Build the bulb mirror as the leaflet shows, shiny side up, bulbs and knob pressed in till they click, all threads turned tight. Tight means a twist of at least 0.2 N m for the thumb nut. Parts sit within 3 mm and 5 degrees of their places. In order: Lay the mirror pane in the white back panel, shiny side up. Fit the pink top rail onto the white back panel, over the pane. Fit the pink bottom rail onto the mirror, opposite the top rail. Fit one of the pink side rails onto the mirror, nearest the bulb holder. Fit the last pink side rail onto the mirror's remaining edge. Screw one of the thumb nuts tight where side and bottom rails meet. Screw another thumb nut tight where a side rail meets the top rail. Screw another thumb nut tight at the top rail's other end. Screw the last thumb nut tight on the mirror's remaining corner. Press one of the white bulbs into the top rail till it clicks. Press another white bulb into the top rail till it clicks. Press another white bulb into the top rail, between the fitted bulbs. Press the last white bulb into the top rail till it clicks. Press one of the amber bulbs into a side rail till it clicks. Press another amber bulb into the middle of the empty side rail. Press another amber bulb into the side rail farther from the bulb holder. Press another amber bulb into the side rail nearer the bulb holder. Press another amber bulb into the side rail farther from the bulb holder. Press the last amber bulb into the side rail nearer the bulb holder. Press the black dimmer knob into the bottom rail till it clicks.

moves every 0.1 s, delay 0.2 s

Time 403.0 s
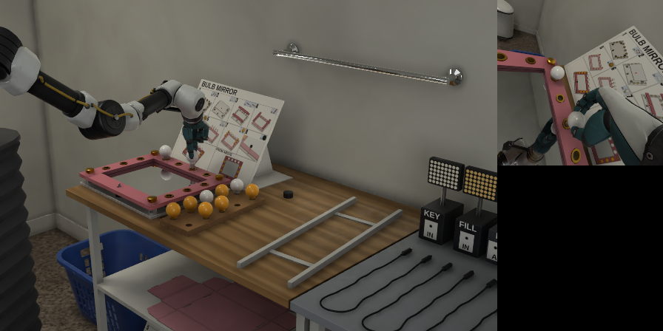C520 R456671757500600500504500600026t513525624i525565625m507568626r490543556l478542551e405619673

hold
R499503499t507537485
R499508499
R498510499
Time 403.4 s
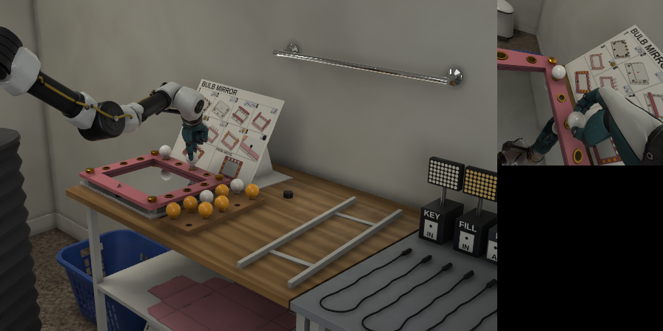C520 R456672757500600500504500600026t513525624i525565625m507568626r490543556l478542551e405620673

R498508499
R498509499
R498512498
R498513498
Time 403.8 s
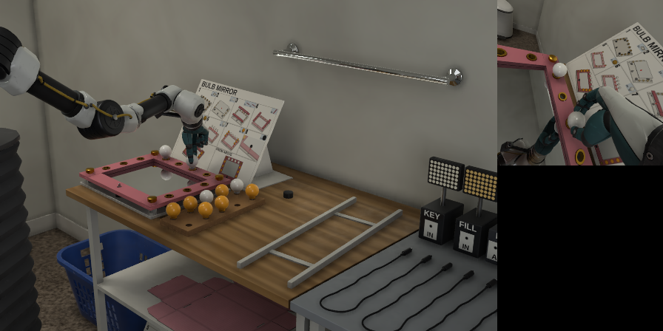C520 R456674757500600500504500600027t513525624i525565625m507568626r490543556l478542551e405619674

R498510498t506539484m498479491
R498503498
R498496498
R499495499
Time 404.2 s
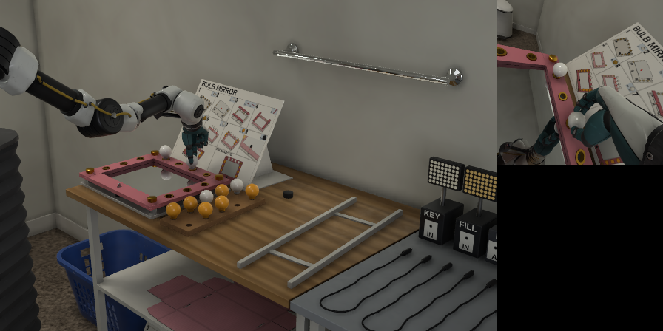C520 R456675757500600501504499600027t513525624i525565624m507568626r490543556l478542551e405618674

R498495499
hold
hold
R499495499
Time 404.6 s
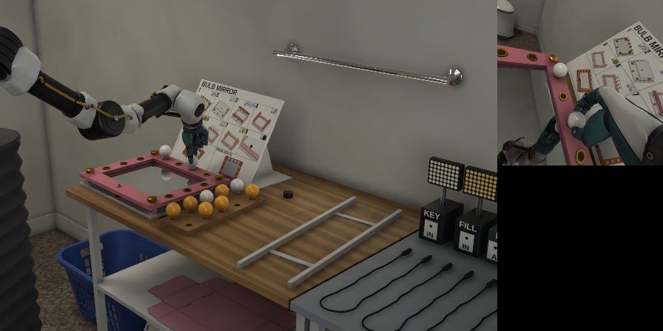C520 R456674757500600499503501600026t513525624i524565625m506568626r490543556l478542551e405619673

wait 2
Rt503520494i498491497m500488495
Rt500499500i500499500m500499500
Rt500498500i500502500m500502500
Rt500496500i500504500m500504500
Rt501490499i500511500m500510499r500499502l500499501
Rt501489500i500514500m500510499r500497503l501497503
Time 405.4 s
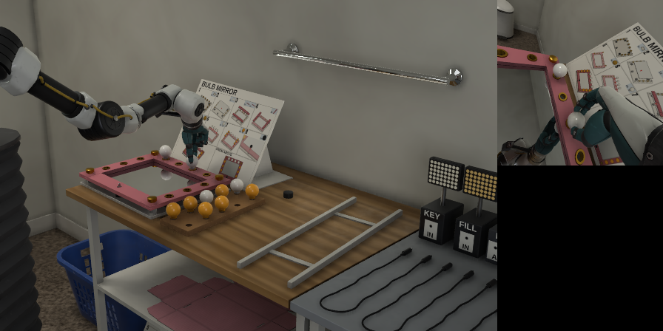C520 R456673757500600500504500600029t513523624i525566625m506569626r490543556l478542551e405620673

Rt502493500i499509500m500507499r500498506l501498505
Rt501498501m500502500r500499504l500499504
Rr500500503l500500503
Rr500500502l500501503
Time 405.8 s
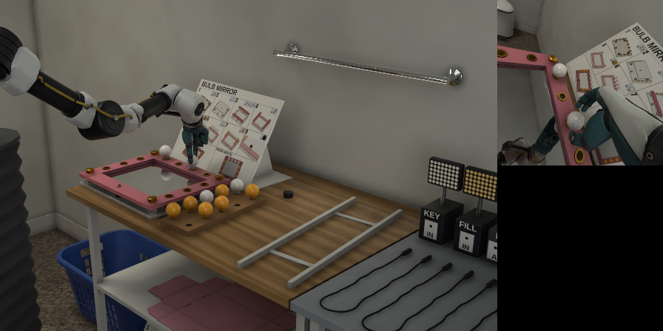C520 R456674757500600500504500600050t514514624i524579625m506579625r490540559l479539553e405619673

Rt501501500r500500502
Rr500500502l500500502
Rr500500502
Rr500500502l500500501
Rr500500502l501500501
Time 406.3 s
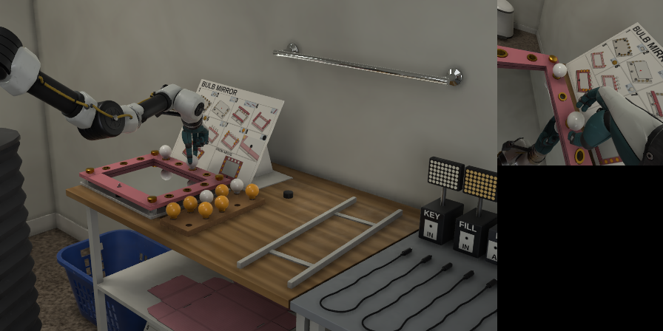C520 R456674757500600500504500600049t515515624i524579625m506579626r490541564l478540558e405619673

R498497499
R498492498
R500486495
R504479481500498500500
R508477464500495500500
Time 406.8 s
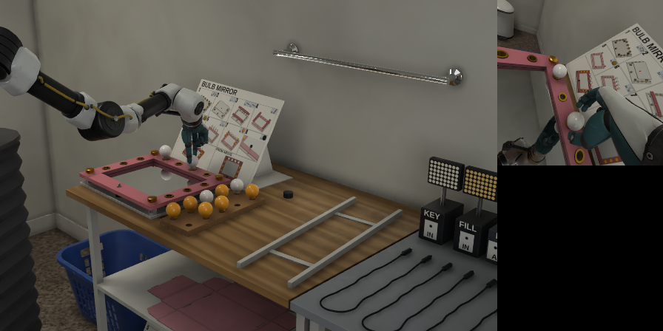C520 R456672757500600500504500600049t515515624i524579625m506579626r490540566l479539559e405620673

R512483446500493500500
R514492436500492501500
R515498431500492501500
R515499431500491501500
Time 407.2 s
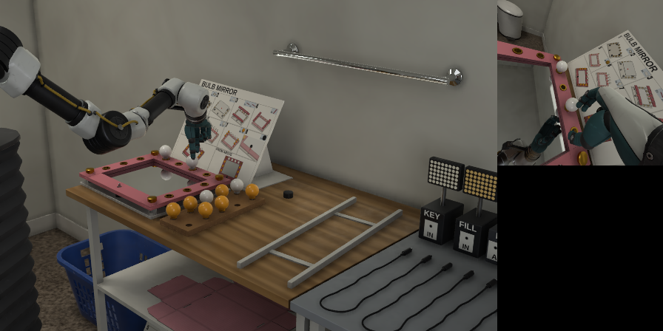C520 R461666738500600500496500600049t515515624i524579625m506579626r490540566l479539559e415624652

R514499431500491500500
R514499433500491501500
R512500441500492501500
R510502454500494501500
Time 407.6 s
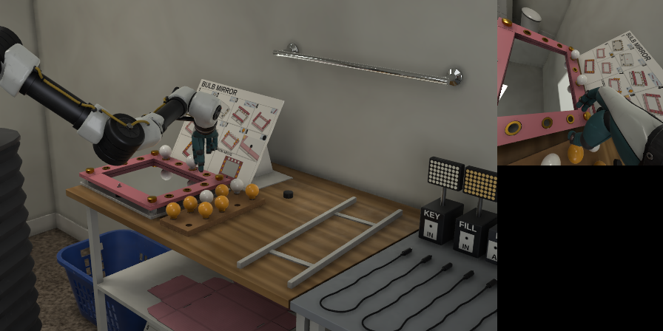C520 R467666714501600500485500599049t515515624i524579625m506579626r490540566l479539559e424619629

R506505471
R502506486500498500500
R500504496
hold
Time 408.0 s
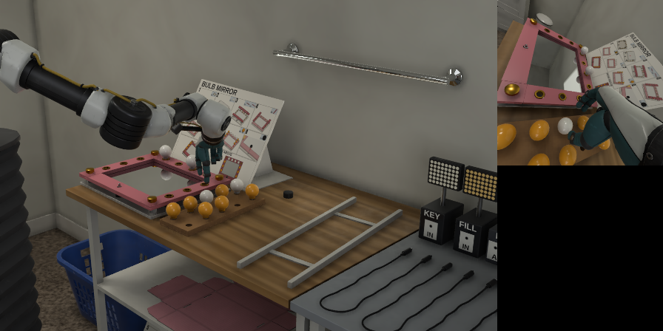C520 R471668698500600500478500598049t515515624i524579625m506579626r490540566l479539559e433603612

hold
R498498499
hold
hold
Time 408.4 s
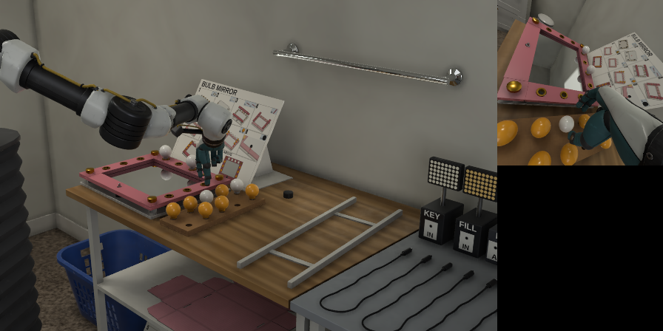C520 R471669698500600500477500597049t515515624i524579625m506579626r490540566l479539559e432603612

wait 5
R499499501
hold
hold
hold
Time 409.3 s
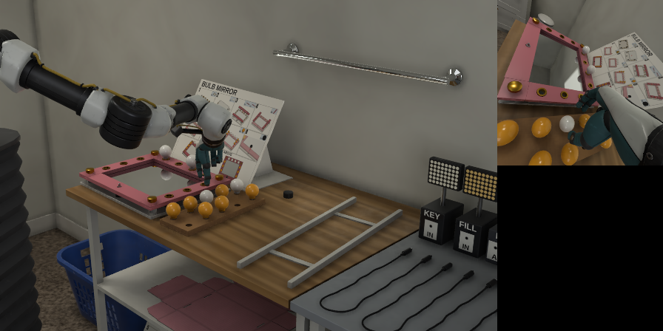C520 R471669697500600500477500597049t515515624i524579625m506579626r490540566l479539559e432603612

R500515500500501500500
R500530501
R499533501
R499521501
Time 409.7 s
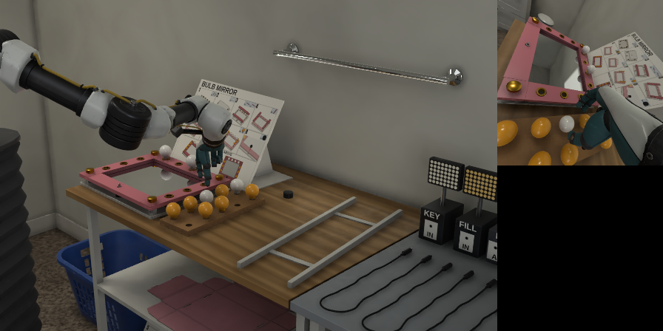C520 R471673697500600500478500598049t515515624i524579625m506579626r490540566l479539559e430609614

R499510500
hold
hold
hold
